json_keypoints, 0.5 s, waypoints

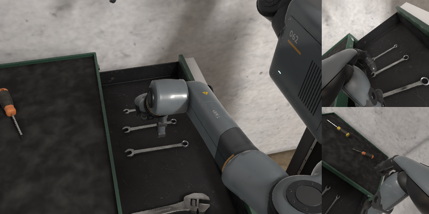R 460 -293 387, 0 0 -100, 100 0 0, 96, tips 17 -13 122, 29 106 124, 6 107 125, -18 107 121. L 458 -90 110, 1 1 -100, -18 98 1, 27, tips 17 -16 109, 27 -76 110, 6 -44 71, -13 -41 64. Camera 582 502 772, -17 -69 -70, -97 23 1
{"right": {"points": [460.2, -293.3, 506.6, 402.1, -293.3, 386.6, 518.1, -293.1, 386.5], "thumb": [16.8, -12.7, 121.9], "index": [29.1, 105.9, 123.5], "middle": [5.6, 107.0, 124.6], "ring": [-18.0, 106.8, 121.1]}, "left": {"points": [456.5, -91.0, 229.7, 453.6, -67.0, 109.8, 462.3, -113.2, 109.5], "thumb": [17.2, -16.5, 109.3], "index": [26.6, -75.5, 110.3], "middle": [5.6, -44.3, 70.9], "ring": [-13.2, -40.8, 63.8]}}

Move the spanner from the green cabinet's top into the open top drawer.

{"right": {"points": [460.5, -293.3, 506.5, 402.4, -293.3, 386.6, 518.4, -293.2, 386.5]}, "left": {"points": [455.6, -92.2, 313.7, 448.5, -47.2, 194.1, 464.8, -134.4, 193.3], "thumb": [16.6, 11.4, 122.5], "index": [28.9, -104.7, 123.6], "middle": [5.6, -43.9, 74.9], "ring": [-13.2, -39.9, 66.8]}}
